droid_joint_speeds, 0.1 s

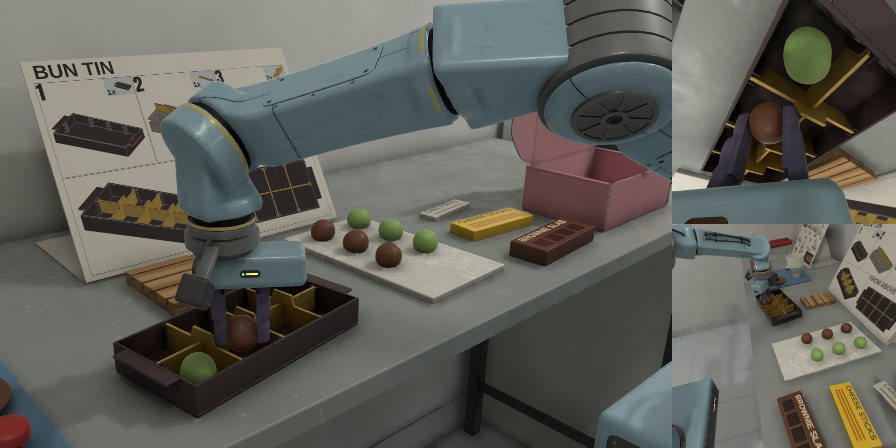R joints -79 59 -54 73 22 84 35, 432 501 43, 0 -1 -100, 57 82 -1, 29. Torso joints 465. Camera -94 827 369, 71 -63 -33, -66 -75 2

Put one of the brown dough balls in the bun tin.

[-0.01, 0.03, 0.02, 0.05, 0.06, -0.08, 0.02, 0.60, 0.000]
